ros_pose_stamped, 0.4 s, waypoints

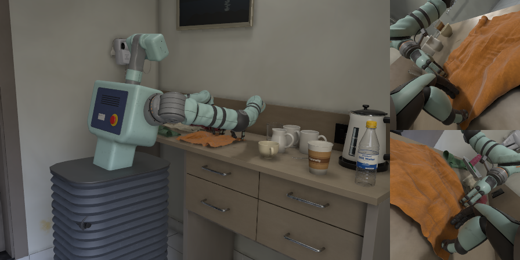R 649 -109 853, 6 0 -100, -4 100 0, 34, tips 12 16 105, 18 62 105, 3 62 105. L 636 25 853, 5 0 -100, -4 100 0, 34, tips 12 -16 104, 17 -63 105, 4 -63 105. Base. Camera -782 -1291 1259, 68 71 -20, 73 -69 2
right_pose: {position: {x: 0.6490, y: -0.1087, z: 0.8527}, orientation: {x: -0.019, y: 0.999, z: 0.002, w: 0.029}}
right_gripper: {position: 0.0335}
right_thumb: {thumb_x: 0.0123, thumb_y: 0.0160, thumb_z: 0.1046}
right_index: {index_x: 0.0176, index_y: 0.0621, index_z: 0.1054}
right_middle: {middle_x: 0.0034, middle_y: 0.0621, middle_z: 0.1053}
left_pose: {position: {x: 0.6362, y: 0.0249, z: 0.8526}, orientation: {x: -0.018, y: 0.999, z: 0.001, w: 0.027}}
left_gripper: {position: 0.0340}
left_thumb: {thumb_x: 0.0117, thumb_y: -0.0161, thumb_z: 0.1042}
left_index: {index_x: 0.0174, index_y: -0.0626, index_z: 0.1052}
left_middle: {middle_x: 0.0037, middle_y: -0.0627, middle_z: 0.1051}
base: {forward: 0.0000, left: 0.0000, turn_left: 0.000}

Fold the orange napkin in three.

right_pose: {position: {x: 0.6493, y: -0.1079, z: 0.8500}, orientation: {x: -0.019, y: 0.999, z: 0.000, w: 0.028}}
right_gripper: {position: 0.0184}
right_thumb: {thumb_x: 0.0123, thumb_y: 0.0242, thumb_z: 0.1046}
right_index: {index_x: 0.0176, index_y: 0.0537, index_z: 0.1055}
right_middle: {middle_x: 0.0034, middle_y: 0.0535, middle_z: 0.1053}
left_pose: {position: {x: 0.6375, y: 0.0247, z: 0.8499}, orientation: {x: -0.018, y: 0.999, z: 0.002, w: 0.026}}
left_gripper: {position: 0.0209}
left_thumb: {thumb_x: 0.0132, thumb_y: -0.0226, thumb_z: 0.1042}
left_index: {index_x: 0.0174, index_y: -0.0548, index_z: 0.1053}
left_middle: {middle_x: 0.0038, middle_y: -0.0543, middle_z: 0.1051}
base: {forward: 0.0000, left: -0.0001, turn_left: 0.000}
